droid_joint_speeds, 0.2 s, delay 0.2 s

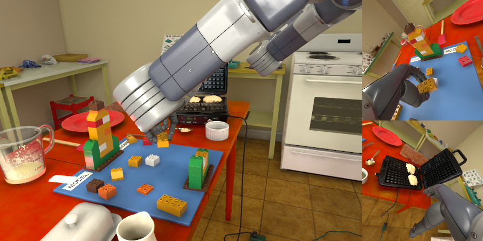R joints 15 53 61 97 -11 -113 -75, 398 -503 239, 0 0 -100, 100 -1 0, 96, tips 15 -12 123, 21 106 124, 4 106 125, -13 107 122, -28 104 102. L joints 15 51 -88 85 17 -106 115, 478 76 97, 1 0 -100, -66 -76 -1, 25, tips 15 -26 124, 25 -66 125, 9 -67 125, -10 -41 57, -21 -40 52. Torso joints 626. Base. Camera -2 584 414, 58 -73 -35, -79 -62 -2

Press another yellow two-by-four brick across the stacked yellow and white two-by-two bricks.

[0.00, 0.00, 0.00, 0.00, 0.00, 0.01, 0.00, 0.00, 0.000, 0.000, 0.000, 0.000, 0.000, 0.000, 0.000, 0.000, 0.000, 0.000, 0.000, 0.000, 0.000, 0.000, 0.000, 0.32, -0.05, -0.63, 0.80, -0.19, -0.12, -0.08, 0.89, 0.005, 0.002, 0.000, 0.000, 0.000, 0.000, 0.000, 0.000, 0.000, 0.000, 0.000, 0.000, -0.002, -0.006, -0.005, 0.001, 0.000, 0.000, 0.00]
